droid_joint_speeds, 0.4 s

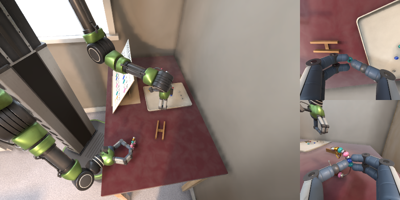R joints 14 3 40 86 -86 -55, 473 -95 58, 80 60 1, 59 -79 16, 5, tips 0 -12 128, 12 11 130, -12 10 130. L joints -11 12 78 -34 -95 -75, 547 183 96, 9 -9 -99, -7 99 -10, 2, tips 0 10 129, 12 -11 132, -12 -7 130. Torso joints 755. Base. Camera 625 -303 732, -20 61 -77, 94 35 2

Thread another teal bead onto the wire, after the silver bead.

[0.00, 0.00, 0.00, 0.00, 0.00, 0.00, 1.00, 0.000, 0.000, 0.000, 0.000, 0.000, 0.000, 0.000, 0.000, 0.000, -0.46, -0.23, 0.16, 0.01, 0.43, -0.23, 1.00, 0.000, 0.000, 0.000, 0.000, 0.000, 0.000, 0.000, 0.000, 0.000, 0.000, 0.000, 0.000, 0.000]
